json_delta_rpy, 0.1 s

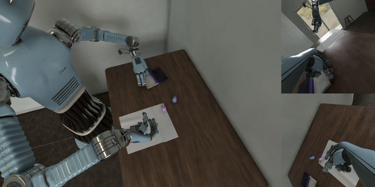R 537 70 925, -38 91 -17, 56 8 -83, 36, tips 16 63 127, 25 116 127, 6 115 127, -9 63 71, -21 60 63. L 322 331 765, 0 0 -100, -73 68 0, 36, tips 16 -63 127, 25 -115 126, 6 -116 127, -9 -63 72, -21 -61 63. Camera 682 -129 1523, -34 42 -84, 86 51 -9

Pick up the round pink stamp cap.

{"right": {"grip": 0.34}, "left": {"position": {"x": 0.2, "y": -0.2, "z": 0.5}, "grip": 0.30, "thumb": {"thumb_x": 0.1, "thumb_y": -3.0, "thumb_z": -0.4}, "index": {"index_x": -0.4, "index_y": 3.0, "index_z": 0.0}, "middle": {"middle_x": 0.0, "middle_y": 3.2, "middle_z": 0.5}}}
